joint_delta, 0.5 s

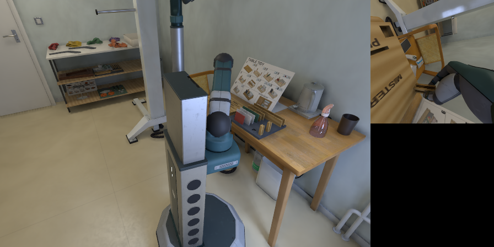R joints -61 53 71 6 -49, 444 665 816, 58 10 -81, -15 99 2, 5, tips 16 32 124, 16 60 126, 6 45 63. Torso joints 499. Base. Camera -300 -651 1475, 26 79 -56, 95 -32 -2

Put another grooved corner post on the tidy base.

R500502501498500511t500491500i499510499m500500502 B500500500
